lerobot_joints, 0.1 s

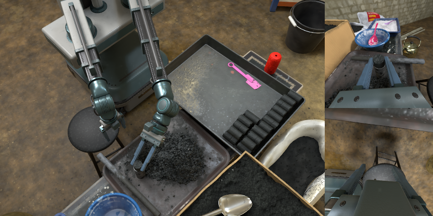R joints 22 55 55 0 -90 -22, 523 -364 432, 0 0 -100, 0 -100 0, 80. L joints -30 166 180 54 -52 115, 750 -408 559, 22 -86 -47, -97 -26 1, 33. Torso joints 182. Camera 1102 -563 1590, -39 32 -86, 68 73 -4
{"right_j1.pos": 22.2, "right_j2.pos": 55.5, "right_j3.pos": 55.5, "right_j4.pos": 0.0, "right_j5.pos": -90.0, "right_j6.pos": -22.2, "right_grip.pos": 100, "left_j1.pos": -30.1, "left_j2.pos": 166.5, "left_j3.pos": 180.3, "left_j4.pos": 53.6, "left_j5.pos": -51.6, "left_j6.pos": 115.2, "left_grip.pos": 41, "t1.pos": 181.8}

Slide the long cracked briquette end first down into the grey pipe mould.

{"right_j1.pos": 22.2, "right_j2.pos": 55.4, "right_j3.pos": 55.4, "right_j4.pos": 0.0, "right_j5.pos": -90.0, "right_j6.pos": -22.2, "right_grip.pos": 100, "left_j1.pos": -30.0, "left_j2.pos": 166.5, "left_j3.pos": 180.3, "left_j4.pos": 53.6, "left_j5.pos": -51.6, "left_j6.pos": 115.2, "left_grip.pos": 65, "t1.pos": 181.9}
